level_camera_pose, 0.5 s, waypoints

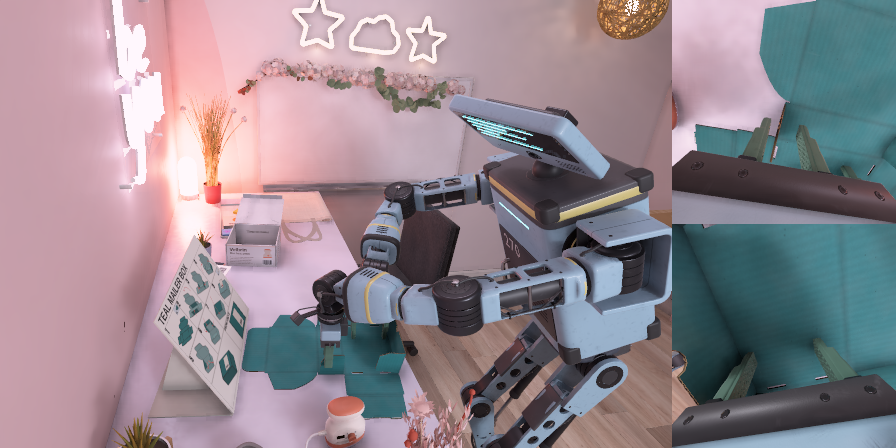R 138 824 1083, 0 100 -1, -100 0 -5, 79. L 19 782 927, 0 100 -1, -6 1 100, 36. Base. Camera 839, 2 40 92, 100 -5 0
R535706521500600499400500495079 L505696482500600499494501600036 B500500500

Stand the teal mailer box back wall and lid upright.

R535709521499600499400499495080 L504696481500600500494500600031 B500499500
